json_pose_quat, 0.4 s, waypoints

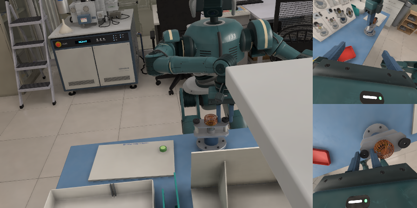R 546 -79 115, -1 1 -100, -22 -98 0, 30. L 463 206 205, 32 -83 -46, -94 -34 -4, 110. Camera 1476 -317 719, -88 0 -48, 6 99 -10
{"right": {"position": [0.546, -0.079, 0.115], "rotation": [0.002, -0.994, 0.110, 0.006], "gripper": 0.030}, "left": {"position": [0.463, 0.206, 0.205], "rotation": [0.284, 0.695, -0.498, 0.433], "gripper": 0.110}}

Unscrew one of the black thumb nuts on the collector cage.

{"right": {"rotation": [0.001, -0.923, 0.385, 0.005], "gripper": 0.021}}
